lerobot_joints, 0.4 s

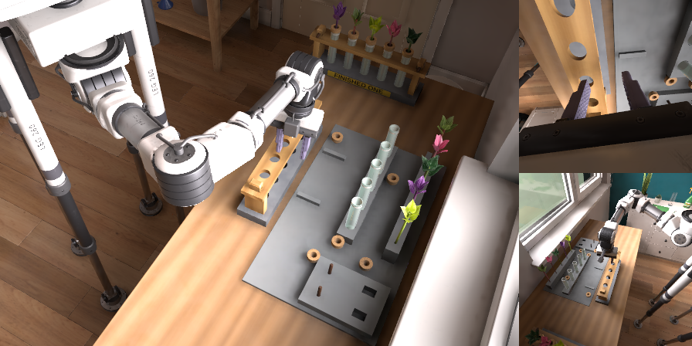R joints 7 102 -90 119 99 -92 -11, 511 308 927, 7 -13 -99, 84 54 -1, 48. Torso joints 624. Base. Camera 1083 -234 1880, -47 37 -80, 60 80 1
{"j1.pos": 7.3, "j2.pos": 102.0, "j3.pos": -90.1, "j4.pos": 119.3, "j5.pos": 99.2, "j6.pos": -92.4, "j7.pos": -11.1, "grip.pos": 44, "t1.pos": 623.7, "forward.pos": 0.0, "left.pos": 0.0, "turn_left.pos": 0.0}

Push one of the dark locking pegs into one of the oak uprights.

{"j1.pos": 6.8, "j2.pos": 106.0, "j3.pos": -96.2, "j4.pos": 114.9, "j5.pos": 92.3, "j6.pos": -97.2, "j7.pos": -26.5, "grip.pos": 27, "t1.pos": 623.1, "forward.pos": -0.2, "left.pos": 0.0, "turn_left.pos": 0.0}
